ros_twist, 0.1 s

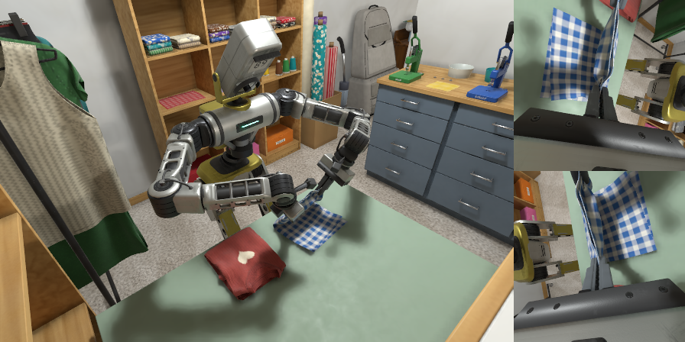R 399 -80 896, -32 39 -86, 94 5 -33, 3. L 388 76 891, -28 -42 -86, -94 -5 33, 4. Base. Camera 896 -527 1523, -68 47 -57, 60 79 -7

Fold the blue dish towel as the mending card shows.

right_twist: {linear: {x: 0.090, y: 0.012, z: -0.067}, angular: {x: -0.02, y: 0.44, z: 0.04}}
right_gripper: {position: 0.000}
left_twist: {linear: {x: 0.074, y: 0.011, z: -0.067}, angular: {x: 0.01, y: 0.38, z: 0.06}}
left_gripper: {position: 0.003}
cmd_vel: {linear: {x: 0.000, y: 0.000}, angular: {z: 0.00}}
